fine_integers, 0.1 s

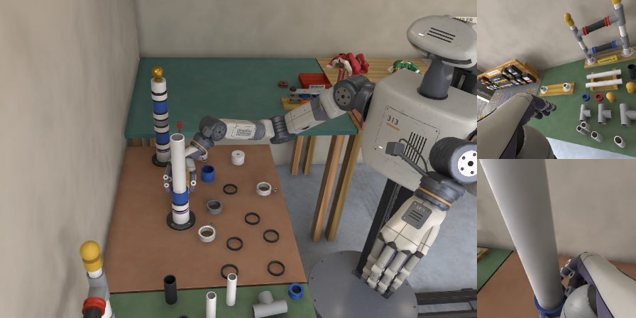R 581 -458 137, 43 52 -74, 77 -63 0, 36, tips 15 11 124, 15 82 126, 6 44 74, -10 40 65, -22 39 57. L 589 209 416, 0 0 -100, -100 0 0, 96, tips 15 12 123, 21 -106 124, 4 -106 125, -13 -107 122, -28 -104 102. Camera 1148 368 1015, -56 -56 -61, -73 68 5
58061,-45778,13667,-24211,-11485,-9300,3630,1495,1142,12445,1499,8171,12552,635,4372,7399,-966,4005,6538,-2161,3937,5711,58886,20921,41585,22213,-22197,-7,9600,1509,1200,12309,2107,-10565,12423,401,-10619,12530,-1251,-10690,12154,-2811,-10438,10221

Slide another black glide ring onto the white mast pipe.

57687,-46109,14265,-24252,-11554,-9351,4072,1495,842,12445,1499,8471,12552,635,4377,7437,-973,4048,6536,-2156,3951,5783,58896,20906,41587,22197,-22212,-6,9600,1509,1200,12309,2107,-10565,12423,401,-10619,12530,-1251,-10690,12154,-2811,-10438,10221
